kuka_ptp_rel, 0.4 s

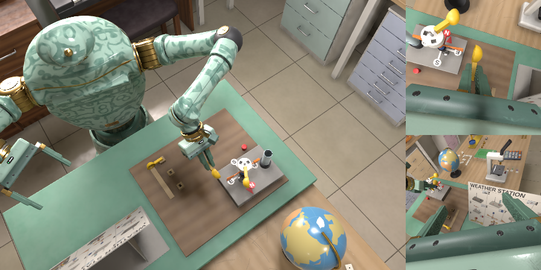R joints 118 38 -51 98 -120 100 -11, 567 -115 437, 57 58 -57, 71 -70 0, 110. L joints 148 53 -119 113 -123 91 49, 579 290 223, 52 15 -84, 30 -95 2, 9. Torso joints 195. Camera 952 169 1201, -44 13 -89, 35 94 -4

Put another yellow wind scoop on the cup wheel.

R: PTP_REL {A1 -0.06, A2 -0.02, A3 -0.02, A4 0.01, A5 -0.02, A6 -0.04, A7 0.02}
L: PTP_REL {A1 1.29, A2 -5.86, A3 -2.87, A4 -9.81, A5 -3.32, A6 14.09, A7 10.68}
L: GRIP(0.0)
